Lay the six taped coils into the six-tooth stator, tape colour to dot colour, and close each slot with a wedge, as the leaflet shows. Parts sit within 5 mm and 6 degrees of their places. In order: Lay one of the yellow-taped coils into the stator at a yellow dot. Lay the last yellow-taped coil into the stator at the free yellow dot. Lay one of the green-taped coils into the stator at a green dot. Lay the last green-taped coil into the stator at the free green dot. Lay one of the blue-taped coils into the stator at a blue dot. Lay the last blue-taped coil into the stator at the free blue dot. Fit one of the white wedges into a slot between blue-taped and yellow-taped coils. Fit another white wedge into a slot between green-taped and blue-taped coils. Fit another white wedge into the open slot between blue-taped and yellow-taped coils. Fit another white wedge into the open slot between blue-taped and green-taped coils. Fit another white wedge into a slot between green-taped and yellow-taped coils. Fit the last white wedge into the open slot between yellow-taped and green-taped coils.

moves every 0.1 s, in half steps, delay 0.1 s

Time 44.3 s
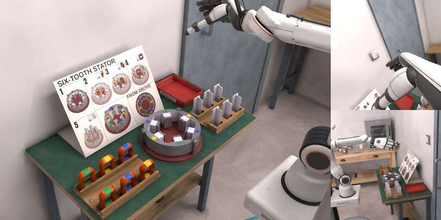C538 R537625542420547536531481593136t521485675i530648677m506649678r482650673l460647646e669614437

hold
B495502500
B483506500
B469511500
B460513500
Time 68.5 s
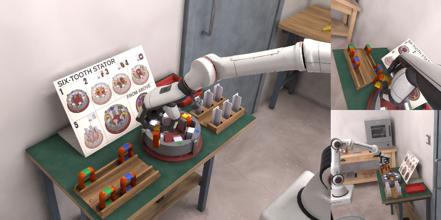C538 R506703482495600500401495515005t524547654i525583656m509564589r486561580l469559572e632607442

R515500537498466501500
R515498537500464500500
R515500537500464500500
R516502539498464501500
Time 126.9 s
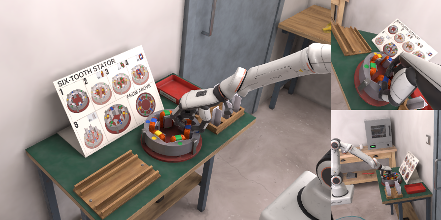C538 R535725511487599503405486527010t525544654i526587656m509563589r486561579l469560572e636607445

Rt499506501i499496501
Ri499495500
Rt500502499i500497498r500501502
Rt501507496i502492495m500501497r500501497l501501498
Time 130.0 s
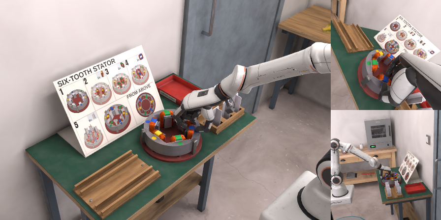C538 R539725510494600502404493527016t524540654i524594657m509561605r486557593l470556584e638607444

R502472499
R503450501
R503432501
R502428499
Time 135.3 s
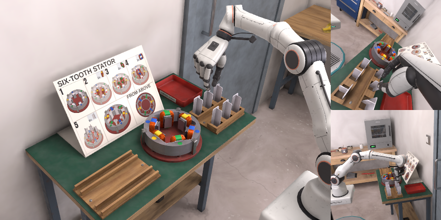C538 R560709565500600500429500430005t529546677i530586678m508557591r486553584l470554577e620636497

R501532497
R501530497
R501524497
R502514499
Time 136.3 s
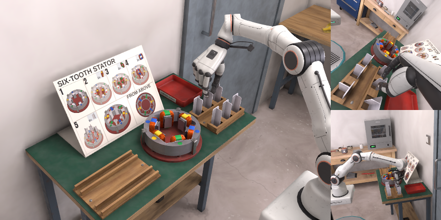C538 R560717565500600500429500430005t529546677i530586678m508557591r486553584l470554577e620637498

Ri500493499
Ri500492498
hold
Ri500493498
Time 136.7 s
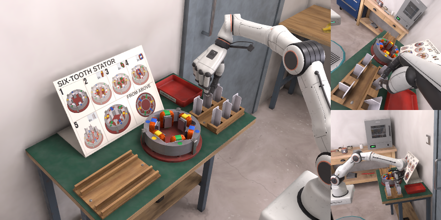C538 R560717565500600500429500430000t529557676i530578677m508557591r486553584l470554577e620637498

Rt500503500i500491497
Rt500505499i499490497
Rt500507498
Rt502510497i498492497
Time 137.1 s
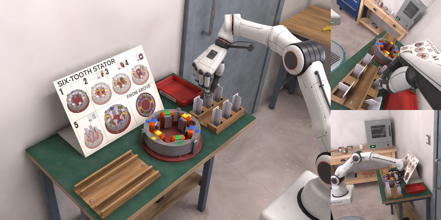C538 R560717565500600500429500430000t528554677i530573676m508557591r486553584l470554577e620637498

Rt503513495i499494497
hold
R502494499
R502470499
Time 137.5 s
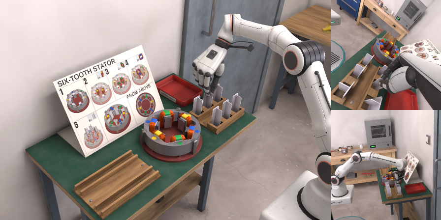C538 R560717565500600500429500430000t529556676i529574677m508557591r486553584l470554577e620637498

R501442497
R499420498
R497412495500504500500
R486420483499516498500
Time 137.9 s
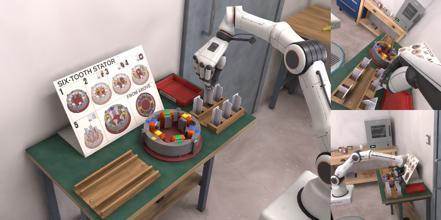C538 R560706565500600501429500430000t529557676i529575677m508557591r486553584l470554577e620636497

R471428468499532498500
R458456457500544500500
R454484452501552502500
R452498449501554502500
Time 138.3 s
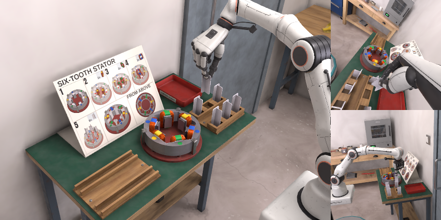C538 R554692559501600500415501447000t529557676i529575677m508557591r486553584l470554577e622627488

R452500449503554501500
R450502445504556503500
R451502447504556503500
R452500449502554504500
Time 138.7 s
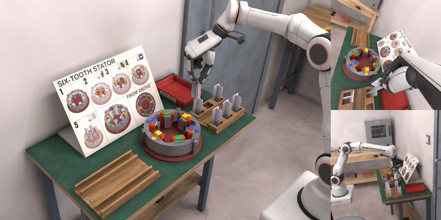C538 R543693548502600499401502486000t529557676i529575677m508557591r486553584l470554577e626615470

R452502449502552504500
R456502453504550503500
R460500456505546502500
R462500459504542503500
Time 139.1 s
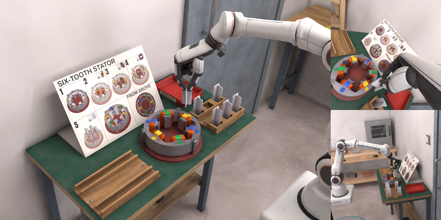C538 R533693538501600498403502526000t529557676i529575677m508557591r486553584l470554577e629610456

R464502463503538501500
R468502465503536501500
R468502465503536501500
R468500465502534499500
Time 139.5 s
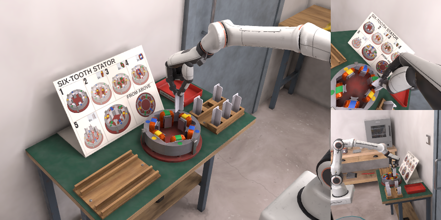C538 R525694530501600499416501554000t529557676i529575677m508557591r486553584l470554577e630608450

R468500465502534499500
R467502463500538500500
R462502459500542500500
R457502458502546499500
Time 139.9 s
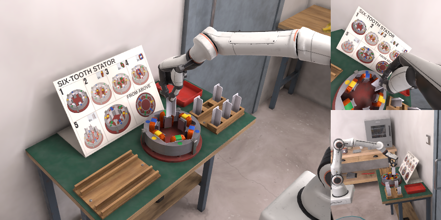C538 R517695522500600498434501575000t529557676i529575677m508557591r486553584l470554577e628609447

R455502454502550499500
R457502455502546499500
R464502463502540499500
R480502479502524499500
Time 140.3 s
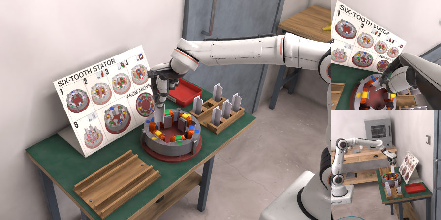C538 R507695512499600499465501594000t529557676i529575677m508557591r486553584l470554577e619611447

hold
R504498500
R504498500497498499500
hold
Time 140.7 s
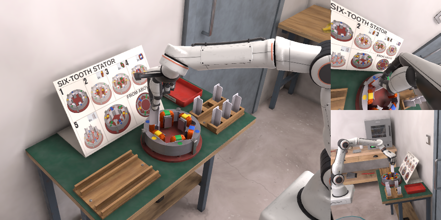C538 R505695510499600500475500597000t529557676i529575677m508557591r486553584l470554577e614612446

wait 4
R504498500
hold
hold
hold
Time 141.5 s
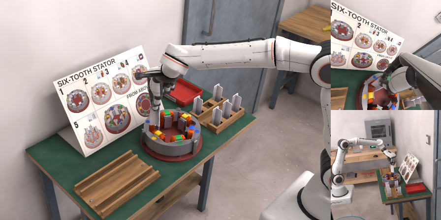C538 R505695510500600499474501597000t529557676i529575677m508557591r486553584l470554577e615612447

R505508497504502503500
R506518494507502505500
R506522494
R504518498503500501500
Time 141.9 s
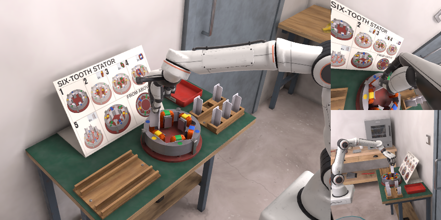C538 R505698509498600502475498597000t529557676i529575677m508557591r486553584l470554577e615612446

R503512501
R503508501
R505504502
R507502501
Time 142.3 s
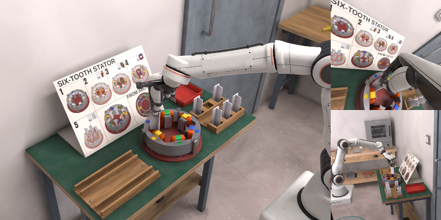C538 R505701509498600503475497597000t529557676i529575677m508557591r486553584l470554577e615612446

R504504500
R504506500
R503506501
R502504499
